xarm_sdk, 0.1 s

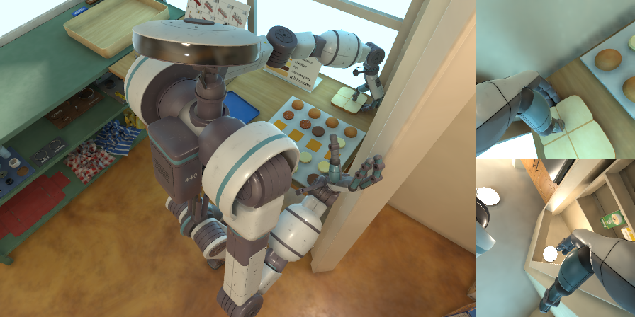R 280 -288 1309, 24 34 91, -17 -91 38, 119, tips 21 -14 152, 30 130 154, 6 130 154. L 858 -14 869, -7 32 -95, -18 93 32, 43, tips 21 -26 154, 33 -89 154, 9 -90 154. Base. Camera -227 -481 1998, 32 45 -83, 77 -64 -5
right.set_servo_cartesian([280.4, -287.7, 1309.2, 22.9, -9.3, 165.2])
right.set_gripper_position(850)
right.move_thumb(21.4, -13.6, 151.9)
right.move_index(29.9, 129.7, 153.6)
right.move_middle(5.8, 130.3, 154.5)
left.set_servo_cartesian([858.1, -13.5, 869.5, 161.0, -0.2, -168.8])
left.set_gripper_position(309)
left.move_thumb(21.5, -26.0, 153.5)
left.move_index(33.5, -89.4, 154.4)
left.move_middle(8.6, -89.8, 154.4)
base.move(0.0, 0.0, 0.0)

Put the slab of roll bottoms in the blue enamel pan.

right.set_servo_cartesian([280.5, -287.8, 1309.2, 22.9, -9.3, 165.2])
right.move_thumb(21.2, -13.5, 151.9)
right.move_index(30.0, 129.5, 153.6)
right.move_middle(5.7, 130.2, 154.5)
left.set_servo_cartesian([857.5, -12.4, 868.6, 163.9, -0.4, -168.8])
left.set_gripper_position(295)
left.move_thumb(21.5, -28.0, 153.5)
left.move_index(33.6, -89.5, 154.2)
left.move_middle(8.6, -88.7, 154.4)
base.move(-0.1, 0.0, 0.0)
